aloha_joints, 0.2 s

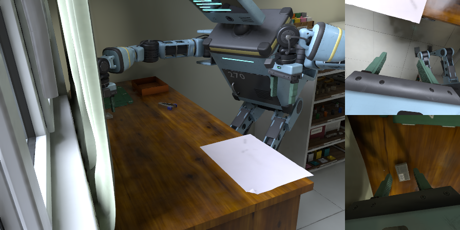R joints 132 26 -101 39 100 -88 109, 710 -336 29, -1 0 -100, -99 12 1, 56. L joints 149 74 -87 131 110 -103 38, 378 321 142, 0 0 -100, -37 -93 0, 80. Torso joints 237. Base. Camera 1298 769 492, -61 -69 -38, -73 68 -6
[2.592, 1.290, -1.522, 2.293, 1.925, -1.806, 0.671, 0.73, 2.303, 0.456, -1.759, 0.681, 1.738, -1.539, 1.904, 0.51, 0.237, 0.000, 0.000, 0.000]

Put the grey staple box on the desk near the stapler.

[2.595, 1.288, -1.520, 2.292, 1.928, -1.809, 0.672, 0.73, 2.295, 0.462, -1.781, 0.694, 1.752, -1.514, 1.905, 0.51, 0.236, 0.000, 0.000, 0.000]
